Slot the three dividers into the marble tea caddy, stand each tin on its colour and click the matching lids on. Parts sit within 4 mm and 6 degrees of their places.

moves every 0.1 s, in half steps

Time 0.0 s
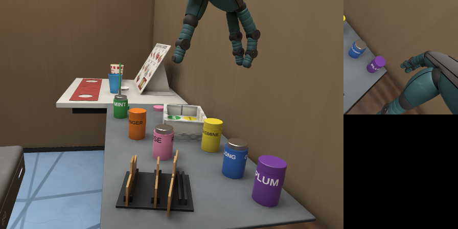C517 R515504333500600500593500536081t513490603i518589604m503590605e415464335

hold
R499500506t500506501i500494501m500494500
R496500518t500511501i500489501m500488500
R494500522t500511501i500488501m500488500
Rt500512500i500489500m500488500
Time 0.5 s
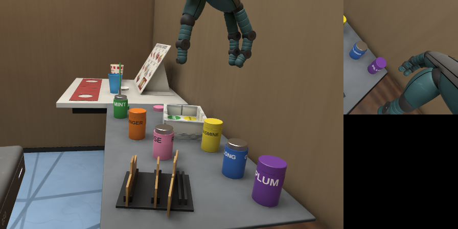C517 R514504335500600500593500536067t513499605i518578606m503579605e414464335

Rt500511500i500489500m500488500
Rt500512500i500490500m500488500
Rt500512500i500489500m500488500
Rt500511500i500488500m500488500
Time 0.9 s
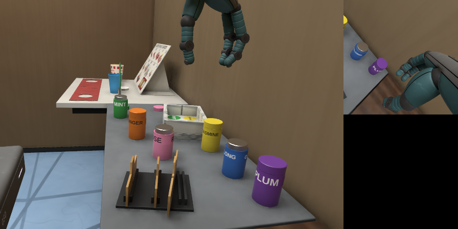C517 R514504335500600500593500536039t513513605i518565606m503565605e414464335

Rt500510500i500494500m500495500
Rt500503500i500494500m500495500
Rt500504500
Rt500504499i500494499m500497499
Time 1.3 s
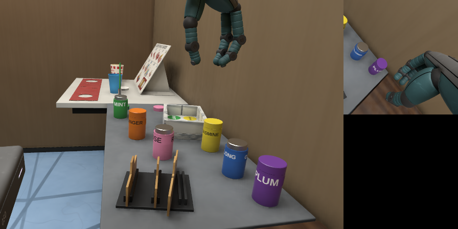C517 R514504335500600500593500536023t513521605i518556606m503557605e414464335

Rt500501500i500499500m500499500 B501502499
Rt500501500 B503511495
B506525489
Ri500501500 B509540482
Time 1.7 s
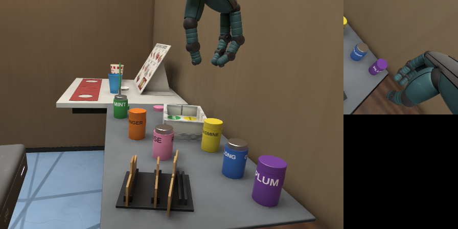C517 R514504337500600500594500535020t513523605i518555606m503556605e413464339

B512551478
B514557475
B515558474
B514555475
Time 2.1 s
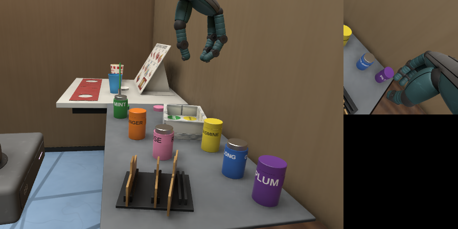C517 R511504353500600500596500528020t513523605i518556606m503556605e411464361

B512548478
B509538483
B505524489
hold
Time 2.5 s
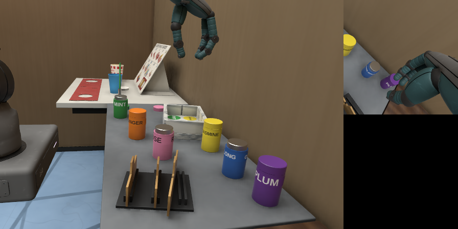C517 R510504364500600500597500523020t513523605i518556606m503556605e410464376

hold
hold
hold
hold
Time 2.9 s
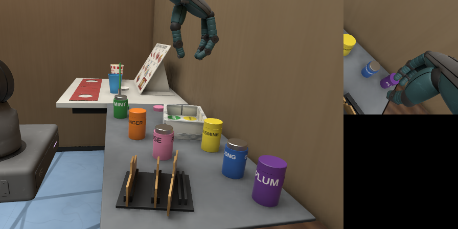C517 R510504363500600500597500523020t513523605i518556606m503556605e410464376

hold
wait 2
R501506496499502502500
R503520490499506504500
R505542483496514507500
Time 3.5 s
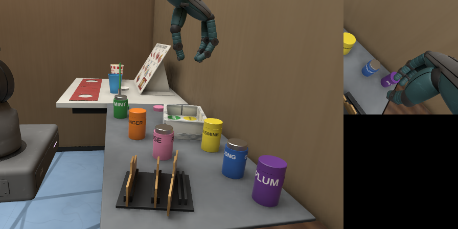C517 R510506362499600500598501521020t513523605i518556606m503556605e411464376

R506562475493520508500
R504580468491524510500e509502490
R501592463491526510500e511504485
R498602460491528510500e510504480
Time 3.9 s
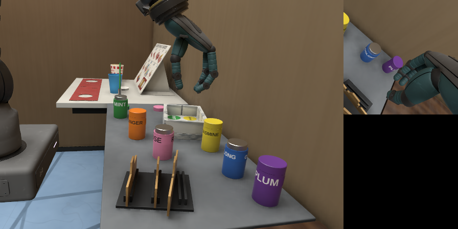C517 R510520356492600495599508507020t513523605i518556606m503556605e412464375

R496606465492526506500e511504478
R494604473491524502500e508504475
R491596483493520496500e502504471
R492584493497516491500e497504470
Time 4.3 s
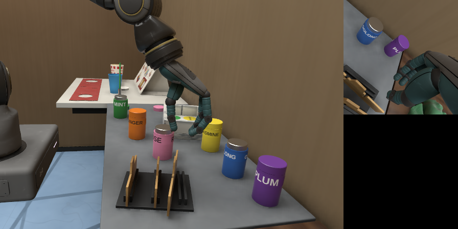C517 R509538352491599492599509492020t513523605i518556606m503556605e414465371

R492570506502510488500e493504469
R493556517505504485500e488504469
R494542525507500483500e485502473
R496528528508498481500e482502476
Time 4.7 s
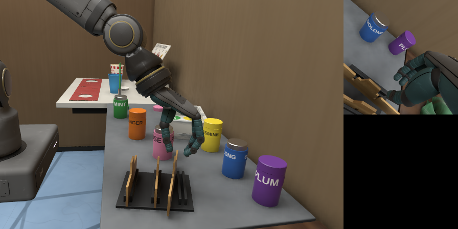C517 R508548354500600495599500489020t513523605i518556606m503556605e412466366

R495516530507498483500e483502480
R496510526507496485500e484502485
R498504520505496489500e488500490
R500502513504498493500e493500494
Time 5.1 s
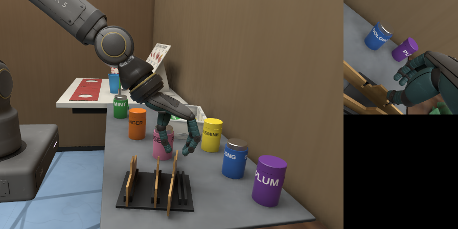C517 R507550359508600498599492491020t513523605i518556606m503556605e409466363

Re497500495
hold
hold
hold
R498510499
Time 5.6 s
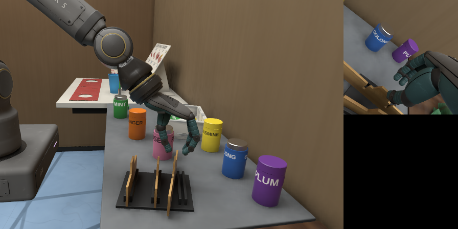C517 R507550359509600499599491491020t513523605i518556606m503556605e409466362

R496522501
R496532501
R500532500t500503500i500496500m500497500
R502528501t500505500i500494500m500495500
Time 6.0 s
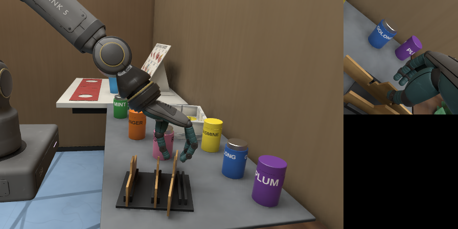C517 R507554359509600499599491491019t513524605i518555606m504555606e411466363

R502520501t500505500i500494500m500494500
R502512501t500505500i500493500m500494500
Rt500505500i500493500m500494500
Rt500505500i500493500m500494500
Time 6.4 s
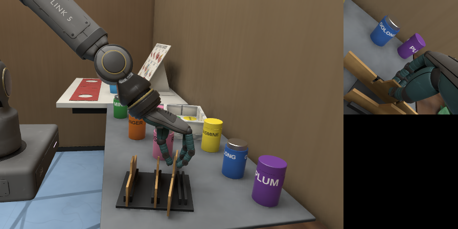C517 R507557359509600499599491491005t513530605i518547606m504548606e413466364

Rt500505500i500495499m500494500
Rt500505498i500494498m500498499
Rt502516493i499489495m500496497
Rt503527486i498485492m500493495
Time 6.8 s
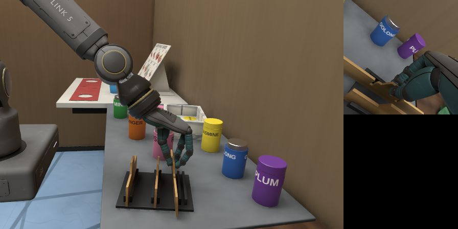C517 R507557359509600499599491491000t512530605i518541605m503545605e413466364

R500496500t505531484i498485492m501491495
R500480500t505531484i497483491m501490495
R502460501t505529485i497481490
R503432505
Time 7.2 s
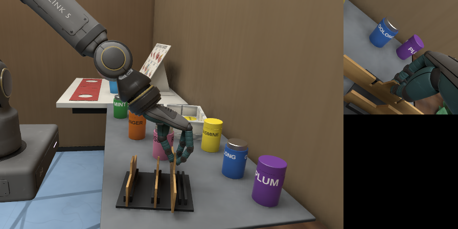C517 R507554360509600499599491491000t512533604i518543606m503545605e411466363

R504412514
R505404533502498501500
R506406550502496501500
R507420573502494501500
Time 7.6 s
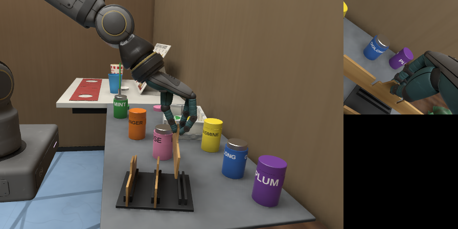C517 R507539364509600499599491491000t512533604i518543606m503545605e405465365

R511434589500494500500
R512452606
R513466617500496500500
R513482623500494500500
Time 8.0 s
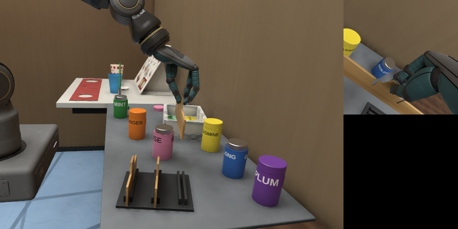C517 R509529381509600499599491494000t512533604i518543606m503545605e404464370

R514492627
R514502627500494500500
R514506627501494498500
R514508627
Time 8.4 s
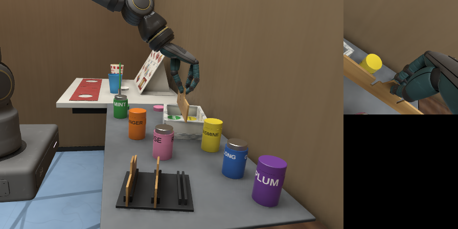C517 R511528403509600499600491497000t512533604i518543606m503545605e408464382

R514508627502496499500
R512510625502494501500
R512514625
R513518623500494500500
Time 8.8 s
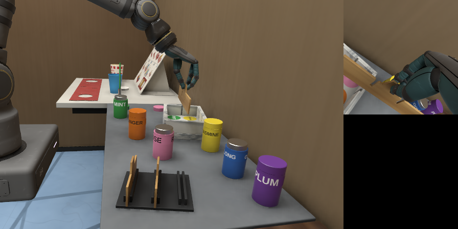C517 R513530425509600500600491500000t512533604i518543606m503545605e411467398

R513522623t506528486i497480490m501489494
R513528617500496500500
R511536603500496500500
R508540576e511542562
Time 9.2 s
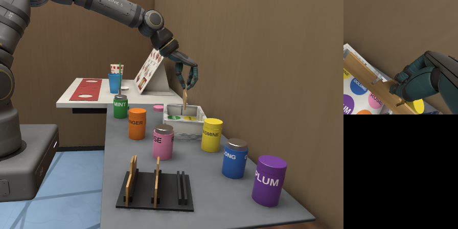C517 R515535446509600500600491502000t513533604i518543606m501543605e415474413

R506540543e504532543
R503526518e499518525
hold
Rt504529485i498478489
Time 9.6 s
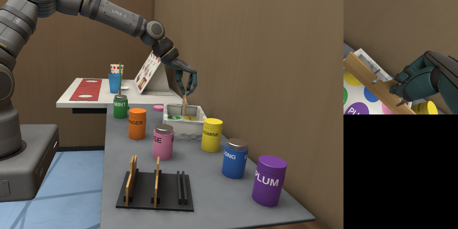C517 R516540452509600500600491503000t513533604i518543606m501543605e416478418

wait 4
R501498496
hold
hold
R504502495505496497500
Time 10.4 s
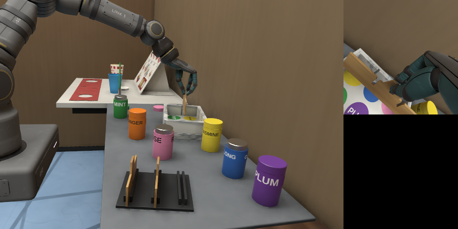C517 R516540452509600500600491503000t513533604i517543606m501543605e416478418

R502504494508492494500
R502506494508490494500
R499504496506492495500
R501506498t503528485m503490494
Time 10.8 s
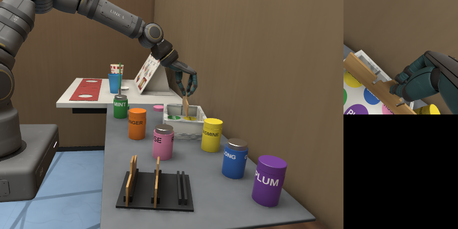C517 R516541452512599505599488508000t513533604i517543606m501543605e415476416

R501510498502498499500
R501512498
R501514498
R501514498
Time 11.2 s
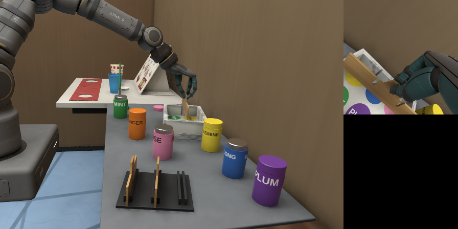C517 R516543452513599506599487508000t512533604i517543606m502543605e416476416

R501512498
R501508498
hold
hold
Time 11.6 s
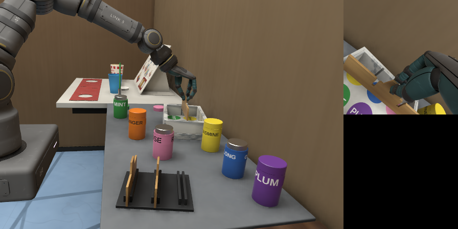C517 R516545452513599506599487508000t512533604i517543606m502543604e416477416

hold
R501492498
R501484498
R501476498
R501472498
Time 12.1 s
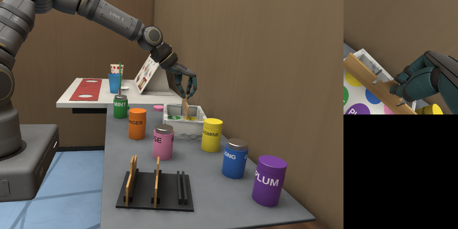C517 R516542452513599506599487508000t512533604i517543606m502543605e415476416

R502478499
hold
hold
hold
R500502500
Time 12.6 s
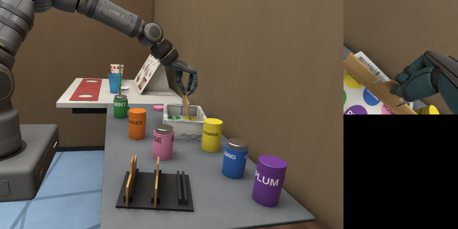C517 R516540452513599506599487508000t512533604i517543606m502543605e415476415

R498504499502502501500
R498506501
R500506500
R500508500500502500500t502529485m502491495
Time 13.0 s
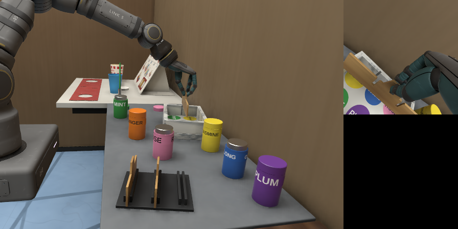C517 R516541452512599506599487507000t512533604i517543606m502543605e415476416

R501510498
R501512498
R501512496
R501514498m503490494
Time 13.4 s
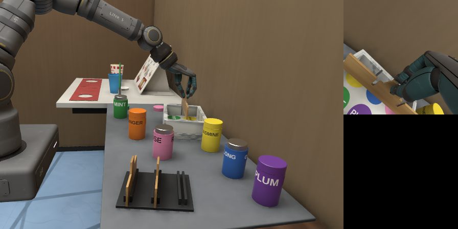C517 R516543452513599506599487507000t512533604i517543606m501543605e415477417

R501512498
R501508498
hold
R501500498
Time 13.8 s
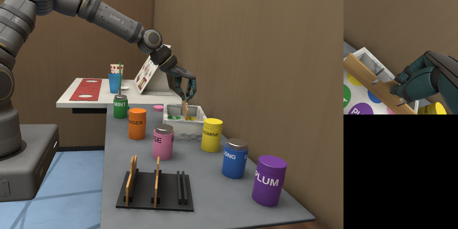C517 R516545452513599506599487507000t512533604i517543606m501543605e415477417

hold
hold
R502514499
R502528499
R501540498
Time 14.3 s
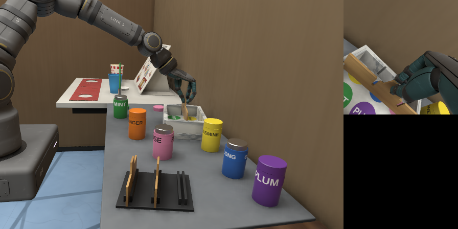C517 R516548452512599506599487507000t512533604i517543606m501543605e416478418

R500540500
R501532498
R501522498
R501512498
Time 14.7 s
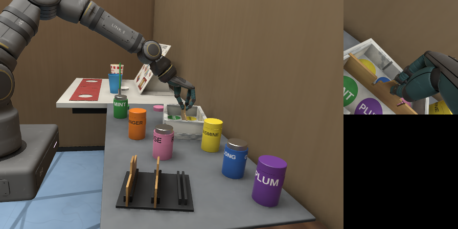C517 R516553452512599506599487507000t512533604i517543606m501543605e417480420

hold
hold
R501502498t501522490i499483492m503492496
Rt500508498i500494498m501497499
R501504498t500499500i500501500m499500500
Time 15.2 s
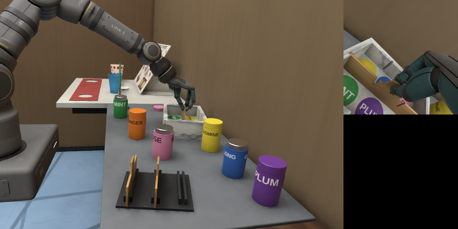C517 R516554452513599506599487507000t512532604i517543606m503543605e417480420

Rt500499500m498501500
Rt500499499i500502500m499502499
R501500498t500502499i499500500m500500499
R501482498t500499500i500505501m500503500
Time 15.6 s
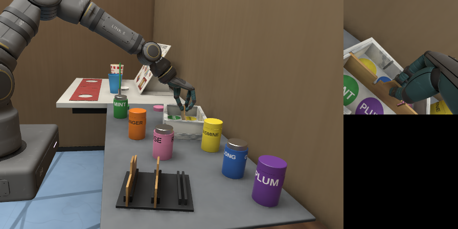C517 R516554452513599506599487507002t512530604i517544606m501545604e417480420

R500464492t500493500i500513500m500509501
R497448470t501489500i500517498m501510501
R491444441500502500500t501493500i501511498
R484450409499502502500t501499500i501504499m502504500
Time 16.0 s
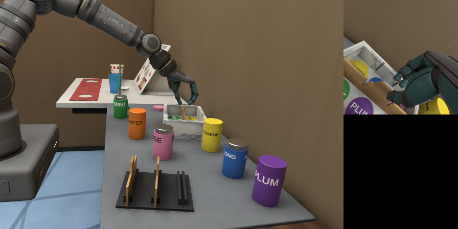C517 R515547448513599506599487506022t512521604i517557605m502554605e415476416

R479462389i501499501
R479474377498502501500e478454414
R478482372498502501500i500498500
R478488372498504501500
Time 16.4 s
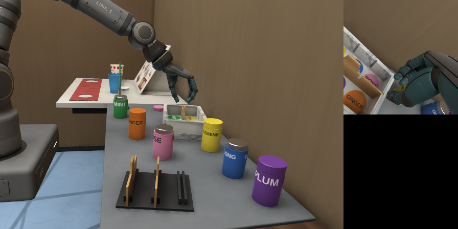C517 R512541428512599505599487505021t513523604i518556606m503556605e411468401

R477492374
R480496387497502503500
R483502405497502503500e495486400
R486502416e498494397
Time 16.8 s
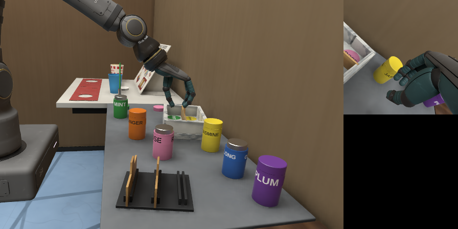C517 R508540408511599504599489504020t513523604i518556605m503556605e408464385

R485500410498502501500e491500391
R482494392e476508392
R478496379498502501500e467514396
R476500372498502501500
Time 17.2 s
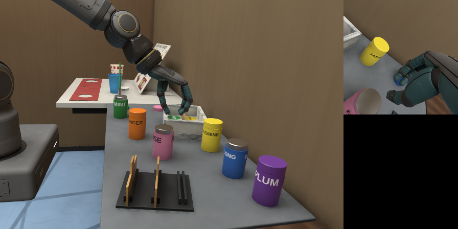C517 R505540390511599503599489503020t513523604i518556605m503556605e405465366

R476504372
R478508372498502501500
R480518379498502501500
R481528390497502503500
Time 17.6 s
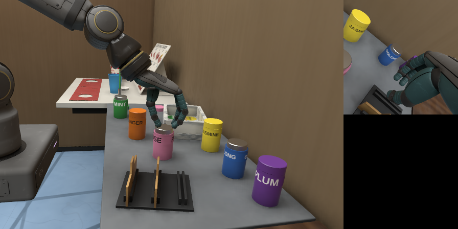C517 R501541368510599502599490502020t513523604i518556605m503556605e398470351

R485538418498502501500
R492542452
R498534480
R500518494
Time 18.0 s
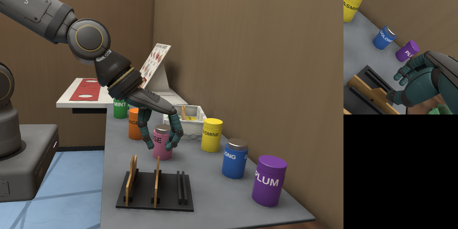C517 R499548357510599501599490502020t513523604i518556605m503556605e397472347

hold
hold
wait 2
R502500501
R501502502
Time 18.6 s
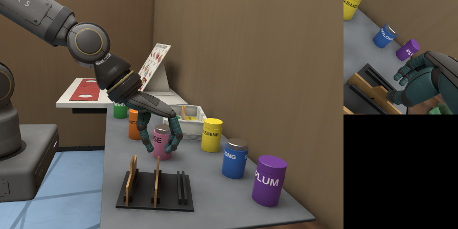C517 R498549357510600501599490501020t513523604i518556605m503556605e397472347

R503502503
hold
hold
hold
R498510499
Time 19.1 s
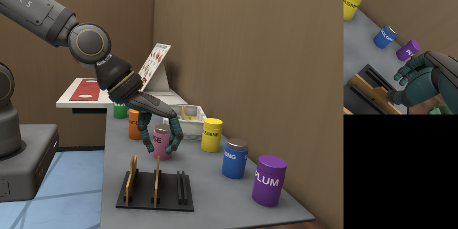C517 R499549357510600501599490501020t513523604i518556605m503556605e398471347

R496522499499502502500
R498532499
R502534501t500503500i500498500m500497500
R502528501t500505500i500495500m500495500
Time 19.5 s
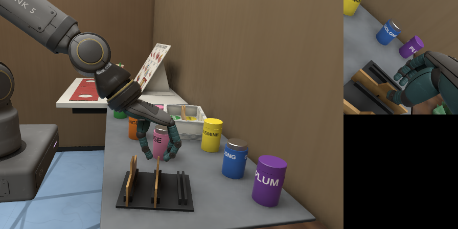C517 R498553357509600500600491501019t513524604i518555605m503555605e400470350

R502520499
Rt500504500i500495500m500495500
Rt500504500i500495500m500495500
Rt500504500i500495500m500495500
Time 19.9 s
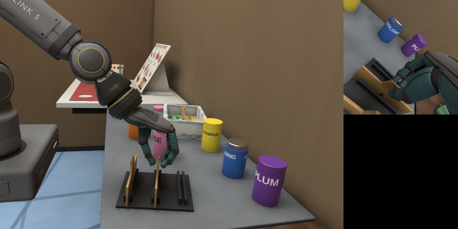C517 R498556357509600500600491501008t513529604i518549605m503549605e402470351

Rt500504500i500495500m500495500
Rt500505500i500494500m500495500
Rt500501500i500497500m501499500
Rt501511496i499493497m501497498
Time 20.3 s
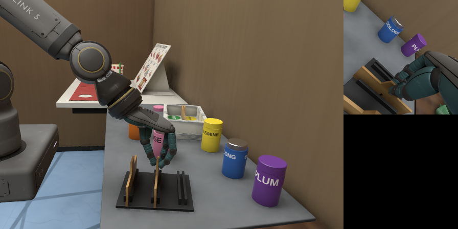C517 R498556357509600500600491501001t513531605i518545606m503545606e402470351

R502498501t502522490i498487493m501494496
R502482501t504529484i498484490m500491495
R502458501498498499500t504528485i500483490
R501422502500492500500t504528486i500481490m501490495
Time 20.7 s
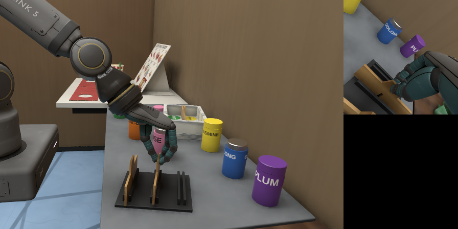C517 R499553357509600500600491501000t513534604i517544605m502544605e400470350

R503396505500484500500t503527486
R504388514500472500500
R506396527500462500500
R512416552500456500500
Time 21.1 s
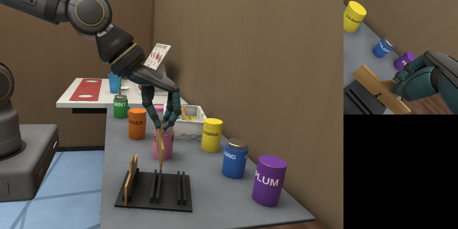C517 R499535359509600501598491515000t513534604i518544605m505545605e393478338

R517434570502454501500
R520458585502452501500
R522476594502452501500
R522490599500454500500
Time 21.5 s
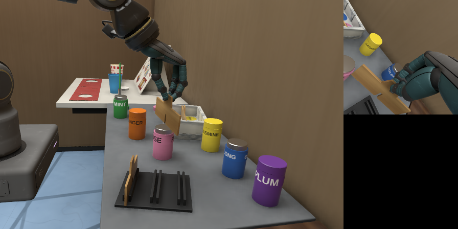C517 R502526373508600504590491542000t513534604i518544605m505545605e401483332

R521494603500454500500
R521496603500454500500
R522496601500454500500
R522498601500454500500
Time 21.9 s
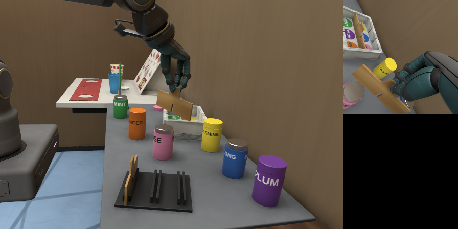C517 R505525390507600506575491565000t513534604i518544605m505545605e415486332

R522496601500454500500e593530518
R522496601502454501500t504526486m499488494
R522496601502454501500
R522498601502454501500
